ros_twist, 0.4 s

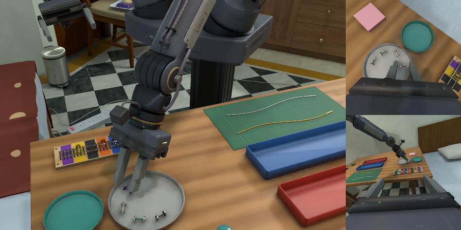R 447 -149 190, 47 83 -28, 84 -52 -13, 110. L 688 224 38, 47 -4 -88, -8 -100 0, 30. Camera 1018 539 523, -68 -43 -59, -54 84 0

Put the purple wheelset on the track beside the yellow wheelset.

right_twist: {linear: {x: 0.000, y: 0.000, z: 0.000}, angular: {x: 0.00, y: 0.00, z: 0.00}}
right_gripper: {position: 0.110}
left_twist: {linear: {x: -0.001, y: 0.002, z: -0.006}, angular: {x: 0.00, y: 0.00, z: 0.00}}
left_gripper: {position: 0.030}
